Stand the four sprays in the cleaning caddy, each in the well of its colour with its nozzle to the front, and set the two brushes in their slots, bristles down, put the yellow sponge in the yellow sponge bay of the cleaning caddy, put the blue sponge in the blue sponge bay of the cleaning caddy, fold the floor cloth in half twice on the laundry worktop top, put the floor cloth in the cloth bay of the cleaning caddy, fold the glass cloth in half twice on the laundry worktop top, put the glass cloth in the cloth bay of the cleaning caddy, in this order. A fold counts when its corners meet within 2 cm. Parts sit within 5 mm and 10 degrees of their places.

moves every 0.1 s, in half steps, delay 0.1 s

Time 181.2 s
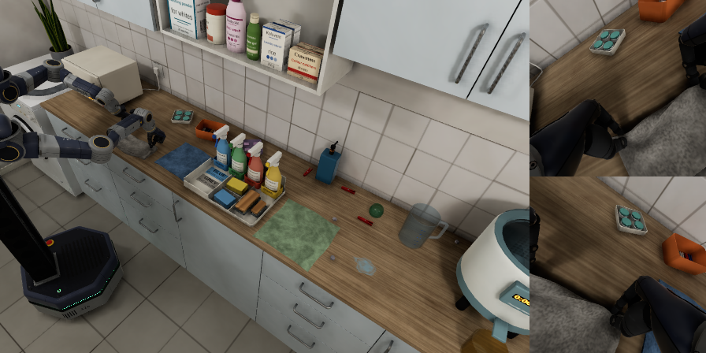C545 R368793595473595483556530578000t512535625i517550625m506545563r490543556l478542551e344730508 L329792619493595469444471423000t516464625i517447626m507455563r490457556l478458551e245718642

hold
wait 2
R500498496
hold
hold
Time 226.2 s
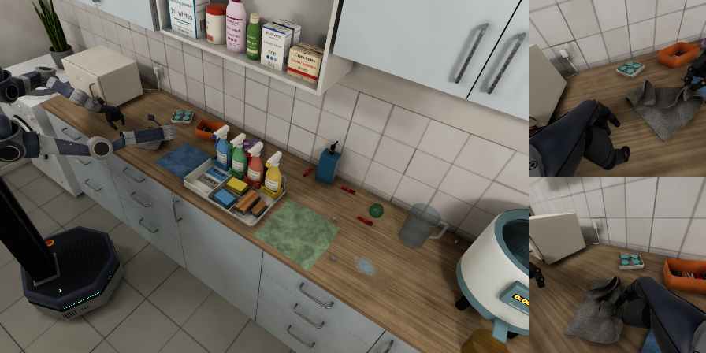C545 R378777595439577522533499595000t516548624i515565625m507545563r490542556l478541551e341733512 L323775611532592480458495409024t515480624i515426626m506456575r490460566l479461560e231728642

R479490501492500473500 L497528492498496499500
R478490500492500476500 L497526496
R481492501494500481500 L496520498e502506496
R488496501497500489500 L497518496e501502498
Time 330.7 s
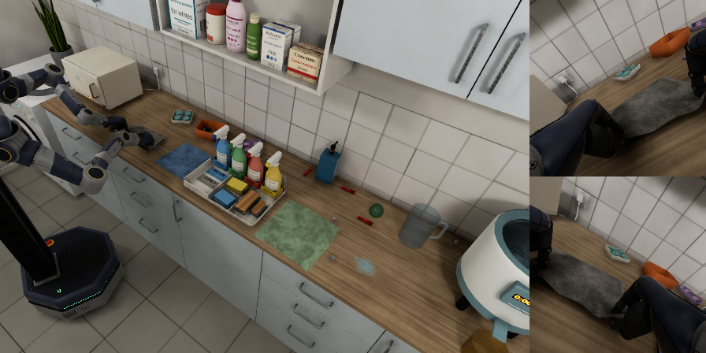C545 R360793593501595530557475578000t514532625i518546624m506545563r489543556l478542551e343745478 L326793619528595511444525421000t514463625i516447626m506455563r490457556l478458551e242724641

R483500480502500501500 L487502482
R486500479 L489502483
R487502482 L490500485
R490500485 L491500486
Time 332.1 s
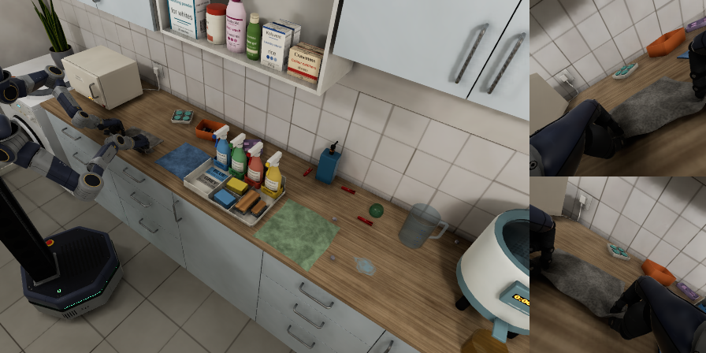C545 R356794587500595531557475578000t514532624i519549625m506544564r490543557l478541551e340748472 L322794614528596511444525421000t514463624i516447626m506456564r490457557l478458551e242726641

Rt501486500i497525499m500500506 Lt501518500i499479499r500501504l501502506
Rt500492500i499512499m500500502r500500502 Lt500509500i499489499
Rt500498500m500500501r500500502 Lm500500502r500500502l500499503
Ri500499500m500500501r500500502 Li500499500r500500502
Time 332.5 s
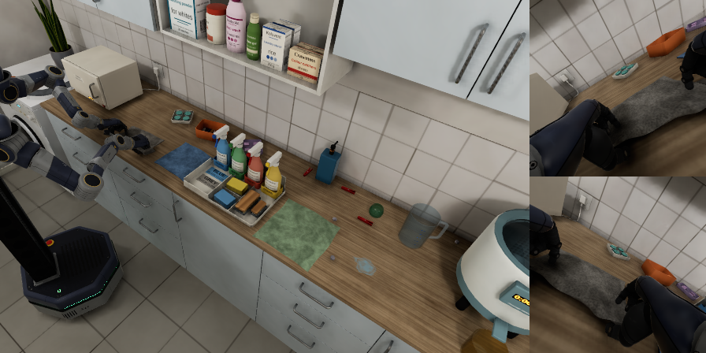C545 R356794587500595531557475578025t515519624i515575625m506544573r490541562l479539559e340748472 L322794614527596511444525421024t515481624i515426625m506457573r490459562l479461558e242726641

Rr500500502 Lr500500502l500500501
Rr500500502 Lr500500502
hold
Lr500501501
Lr500501501
hold
Le495512497
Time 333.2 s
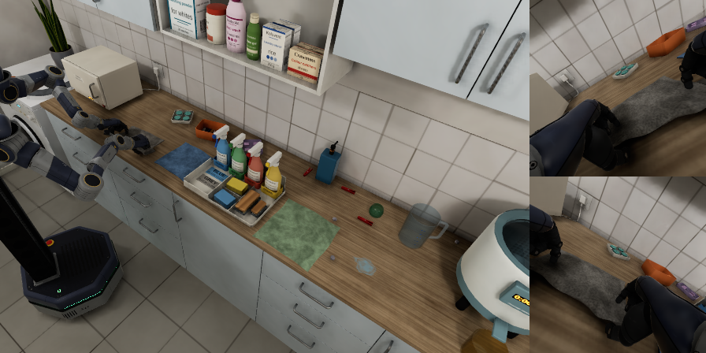C545 R356794587500595531557475578025t515519625i515575625m506544574r490540566l479539559e340748472 L322794614527596511444525421025t515481624i515425625m506457574r490460566l478461560e242726641

Le472542492
Le459566483
Le456572477
Le457572471
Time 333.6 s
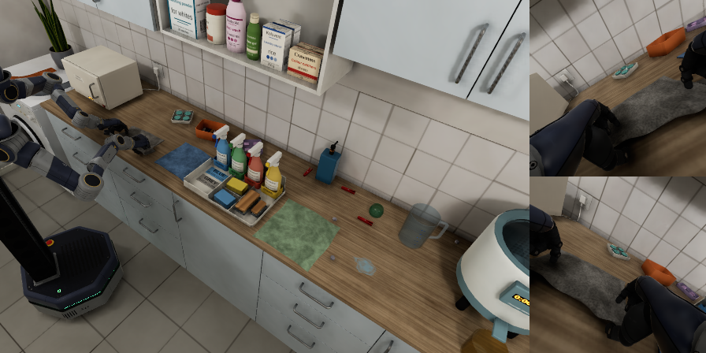C545 R356794587500595531557475578025t515519625i515575625m506544574r490540566l479539559e340748472 L322794614527596511444525421025t515481624i515425625m506457574r490460566l478461560e236734639

Le460570464
Le463568458
Le466566453
Le471564448
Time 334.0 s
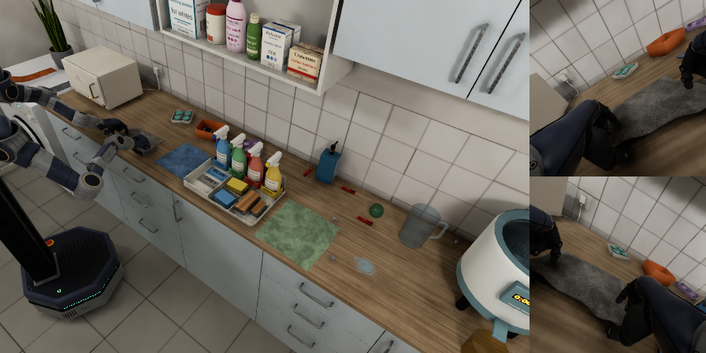C545 R356794587500595531557475578025t515519625i515575625m506544574r490540566l479539559e340748472 L322794614527596511443525421025t515481624i515425625m506457574r490460566l478461560e227750631

Le474562441
Le477558436
L498498499e481554433
Le485550429
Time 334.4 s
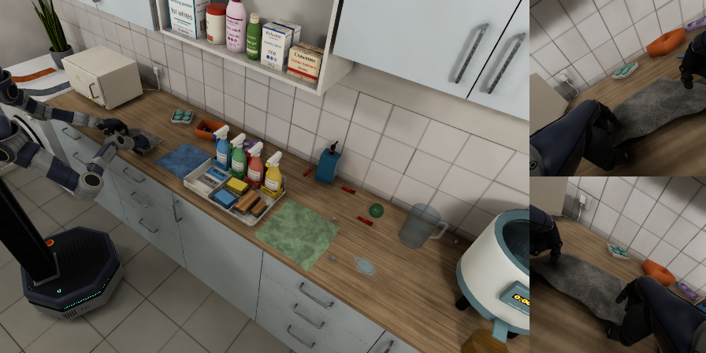C545 R356794587500595531557475578025t515519625i515575625m506544574r490540566l479539559e341748472 L322794614527596511443525421025t515481624i515425625m506457574r490460566l478461560e221763619

Le490546425
R499494497 L498494499e496538430
R500482496496500503500 L496482498499500502500e505524455
R501470498494496503500 L496472500495502504500e514504494
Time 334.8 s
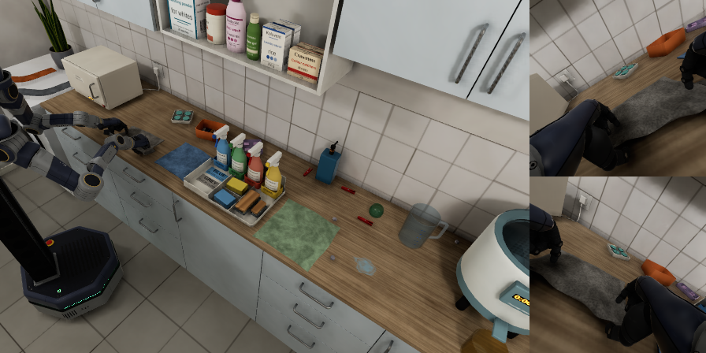C545 R356793587500595530557475578025t515519625i515575625m506544574r490540566l479539559e341748472 L322793614527596510443525421025t515481624i515425625m506457574r490460566l478461560e219773603

R503462504492488498500 L497464505495510509500
R503464511491480491500 L499464511497522510500
R505478521493470483500 L505476516503534508500
R507490526494460477500 L509488521507544508500
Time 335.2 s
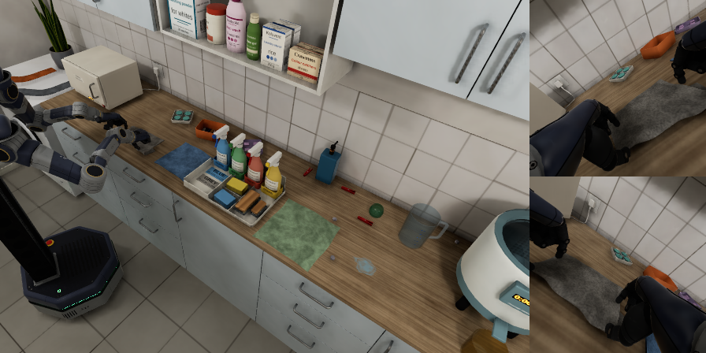C545 R357786589501597524547478586025t515519625i515575625m506544574r490540566l479539559e346738474 L322786616522597505433519428025t515481624i515425625m506457574r490460566l478461560e221772606

R508494527495458475500e525432534 L511494522509548509500
R508496529498458474500 L511496522509548509500
R508498529498458474500 L511498522509548509500
R508498527498458474500 L512498520508548506500e494444558
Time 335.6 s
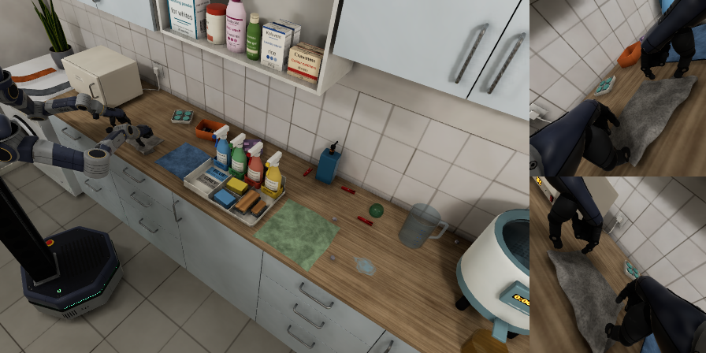C545 R360785595512597523512476596024t515519625i515575625m506544574r490540566l479539559e352725481 L325785621516599505411517458025t515481624i515425625m506457574r490460566l478461560e219764618

R508496527498458474500 L510498519508546506500
R508496527498458474500 L509498521510546507500
R507498526498456474500 L512496520509548509500
R507498526498456474500 L512496520509548509500
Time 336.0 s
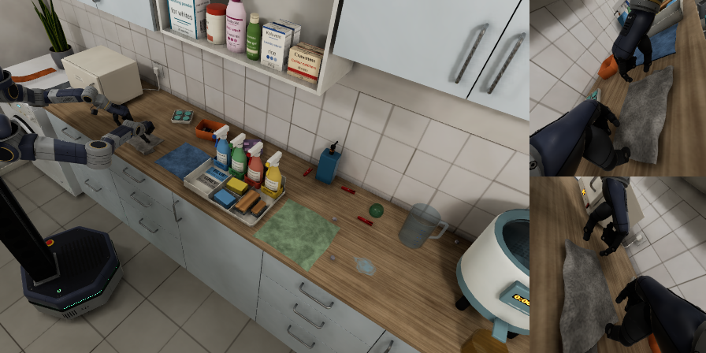C545 R363785602523594526477479595024t515519625i515575625m506544574r490540566l479539559e352720489 L328785626512599507401513494025t515481624i515425625m506457574r490460566l478461560e218751630

R507498526499456472500 L512496520508548506500
R508498524497456471500 L512496520508548506500
R508498524496458473500 L510496519509546509500
R509498523497462476500 L510496516508544506500
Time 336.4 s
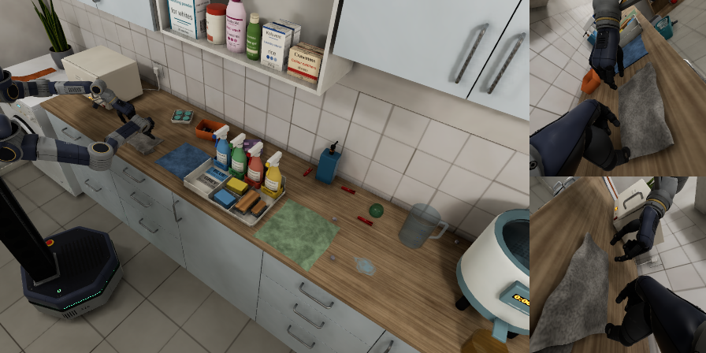C545 R365784608532589533444490582024t515519625i515575625m506544574r490540566l479539559e349729496 L331784631509599510405506530025t515481624i515425625m506457574r490460566l478461560e223741637

R507500517499468479500e489500539 L510496512506536505500
R505498512498478486500 L505498507504524505500
R503496504499490493500
L499498497
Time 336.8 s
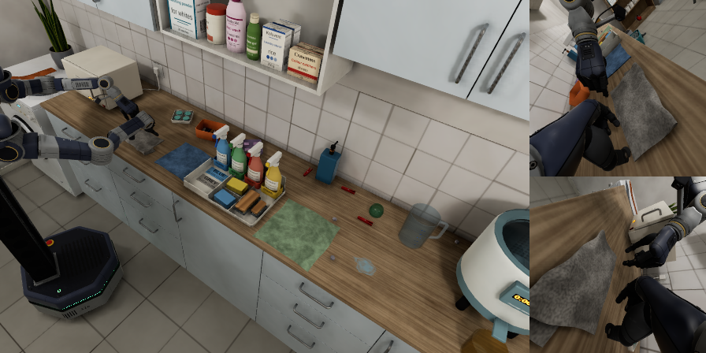C545 R367785613536585539428499569024t515519625i515575625m506544574r490540566l479539559e347729504 L332784634507599511414501551025t515481624i515425625m506457574r490460566l478461560e230737639

hold
hold
L498500499500502500500
hold
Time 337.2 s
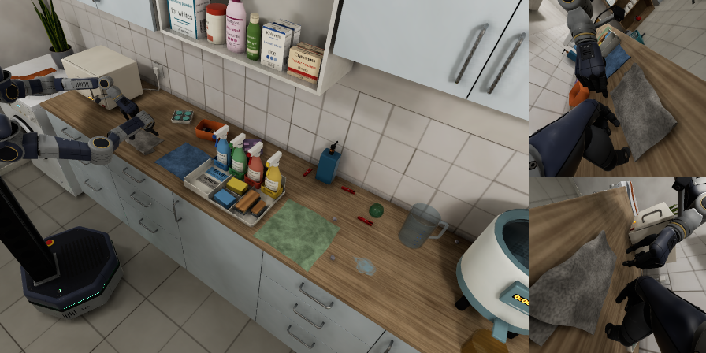C545 R367784613536585539427499569024t515519625i515575625m506544574r490540566l479539559e346729504 L332784634508599512414501551025t515481624i515425625m506457574r490460566l478461560e231737639

L499498497
R498502499 L499502497
R498516499500496500500 L500514500
R498528499500492500500 L503526504501498498500e506506497
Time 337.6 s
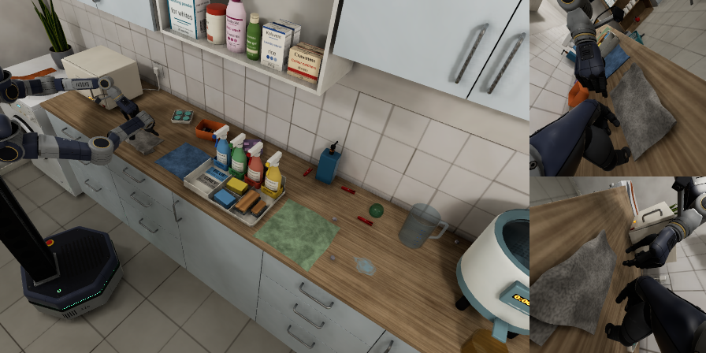C545 R367785613536585539427499569024t515519625i515575625m506544574r490540566l479539559e346729504 L332785634508599511415501552025t515481624i515425625m506457574r490460566l478461560e231737639

R500534500501492498500 L504534505
R501534498501492498500 L503534504
R499528497 L502528501
R499520497 L500520500
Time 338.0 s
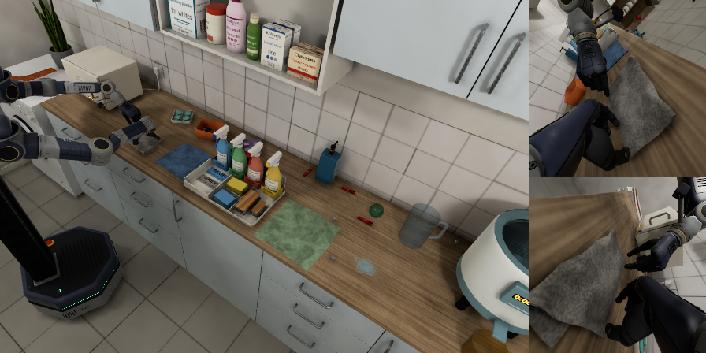C545 R367793613534585541423499564024t515519625i515575625m506544574r490540566l479539559e343733508 L333792635508599512414501551025t515481624i515425625m506457574r490460566l478461560e231740637

R499516497 L499516497
R497512496 L499514497
R497506496 Lt500498500i500501500
Lt500494500i500505500m500500498r500500499l500500499
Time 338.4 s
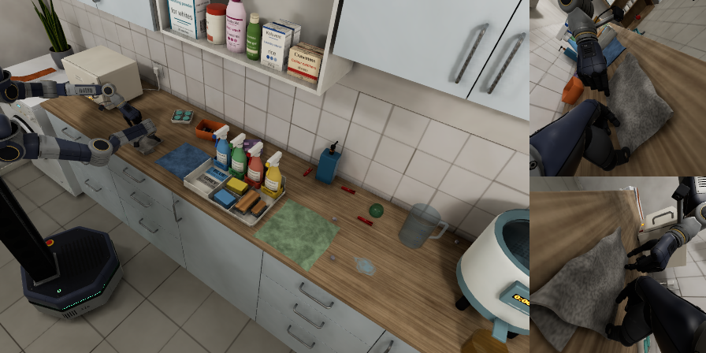C545 R367796613534585541423499564025t514519624i515574625m506544574r490540566l479539559e342735509 L334795635509599512414501551025t515481624i515426625m506457574r490460566l478461560e232742636

Lt501489499i501510499m500500497r500500497l501500497
Rt502500500 Lm500500497
Lt501495499i501506499m500500497r500500497
Lt500498500i500504500m500500497r500500497l501500497
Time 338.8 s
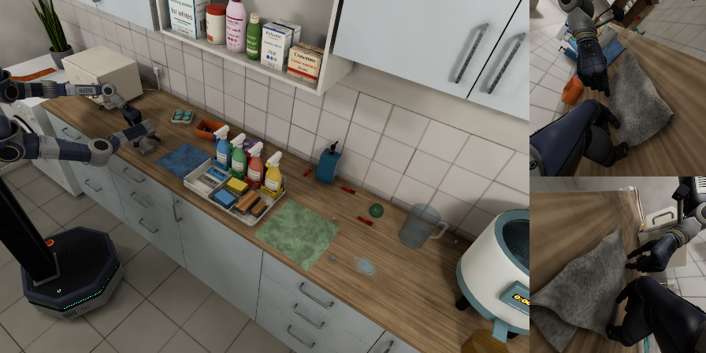C545 R367796613534585541423499564025t514519624i515575625m506544574r490540566l479539559e342735509 L334796635509599512414501551013t516472623i516431625m506457571r490460563l479461557e232742636

Rt503500500 Lt500501500i500503500m500500497
Rt502505500i501495500 Lt500497500i500506499m500500497r500499498l500499498
Ri500495500 Lt500492498i501511497m500500497r500499498l500499498
Rt501505500 Lt500490498i501512497m500500497r500499498
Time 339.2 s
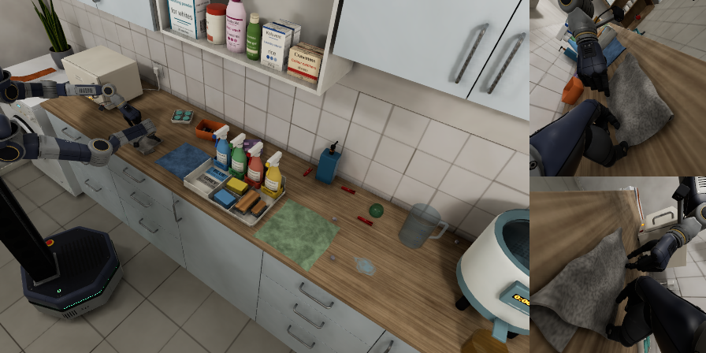C545 R367796613534584542423499564024t514520624i515574625m506544574r490540566l479539559e342735509 L334796635509599512414501551012t516471623i515432625m506457568r490459560l479460555e232742636

Rt501505500i500494500 Lm500500497r500499497l500500498
Lt501495499i502509498m500499498l500499498
Rt502504500i501493500 Lt501496499i502509498m500499498
Rt502505500i501492499 Lr499499498
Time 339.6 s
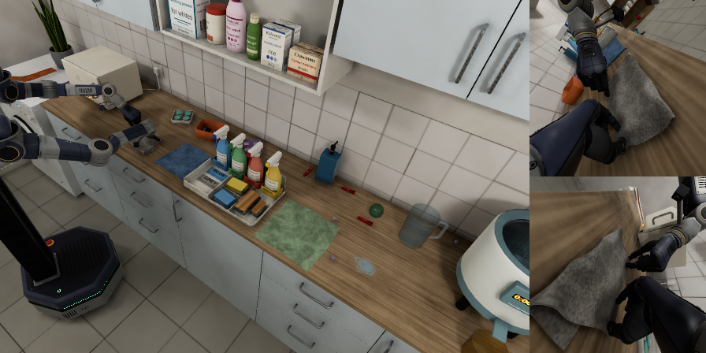C545 R367796614534585542423499564019t514524624i514573626m506544574r490540566l479539559e342735509 L334796635509599512414501551002t516464622i516437624m506456564r490458557l479459552e232742636

Ri501492499 Lt500496499i501509498m500499499l500499499
Rt501505500i500497499 Lt500496499i501509498
Rt501505500 Lt500495499i501509498r500499499
hold
